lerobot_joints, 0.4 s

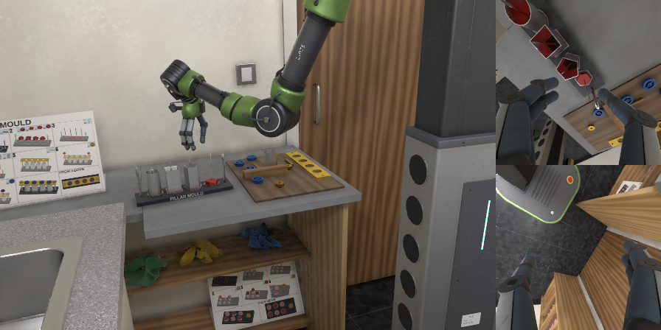R joints -37 -42 129 -4 -109 -2, 179 -159 904, 26 16 -95, 72 62 30, 126, tips 0 -75 146, 12 74 147, -12 74 147. L joints 49 20 93 41 -103 110, 464 552 1031, 0 1 -100, 83 -56 -1, 59, tips 0 39 145, 12 -37 147, -12 -37 147. Torso joints 757. Base. Camera -814 583 1384, 93 -14 -33, -17 -98 -6
{"right_j1.pos": -37.3, "right_j2.pos": -42.4, "right_j3.pos": 128.9, "right_j4.pos": -3.6, "right_j5.pos": -108.6, "right_j6.pos": -2.4, "right_grip.pos": 100, "right_thumb_x.pos": 0.0, "right_thumb_y.pos": -74.9, "right_thumb_z.pos": 145.6, "right_index_x.pos": 11.5, "right_index_y.pos": 73.7, "right_index_z.pos": 146.7, "right_middle_x.pos": -11.5, "right_middle_y.pos": 73.7, "right_middle_z.pos": 146.7, "left_j1.pos": 48.7, "left_j2.pos": 19.6, "left_j3.pos": 93.1, "left_j4.pos": 40.6, "left_j5.pos": -102.8, "left_j6.pos": 109.8, "left_grip.pos": 47, "left_thumb_x.pos": 0.0, "left_thumb_y.pos": 38.6, "left_thumb_z.pos": 145.2, "left_index_x.pos": 11.5, "left_index_y.pos": -37.1, "left_index_z.pos": 146.5, "left_middle_x.pos": -11.5, "left_middle_y.pos": -37.3, "left_middle_z.pos": 146.8, "t1.pos": 757.2, "forward.pos": 0.0, "left.pos": 0.0, "turn_left.pos": 0.0}

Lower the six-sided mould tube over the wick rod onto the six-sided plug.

{"right_j1.pos": -37.2, "right_j2.pos": -42.4, "right_j3.pos": 128.9, "right_j4.pos": -3.6, "right_j5.pos": -108.5, "right_j6.pos": -2.5, "right_grip.pos": 100, "right_thumb_x.pos": 0.0, "right_thumb_y.pos": -74.8, "right_thumb_z.pos": 145.6, "right_index_x.pos": 11.5, "right_index_y.pos": 73.6, "right_index_z.pos": 146.8, "right_middle_x.pos": -11.5, "right_middle_y.pos": 73.6, "right_middle_z.pos": 146.8, "left_j1.pos": 36.9, "left_j2.pos": 13.4, "left_j3.pos": 99.1, "left_j4.pos": 40.4, "left_j5.pos": -101.0, "left_j6.pos": 112.4, "left_grip.pos": 47, "left_thumb_x.pos": 0.0, "left_thumb_y.pos": 38.0, "left_thumb_z.pos": 145.2, "left_index_x.pos": 11.5, "left_index_y.pos": -37.2, "left_index_z.pos": 146.6, "left_middle_x.pos": -11.5, "left_middle_y.pos": -36.9, "left_middle_z.pos": 146.8, "t1.pos": 757.2, "forward.pos": 0.0, "left.pos": 0.0, "turn_left.pos": 0.0}
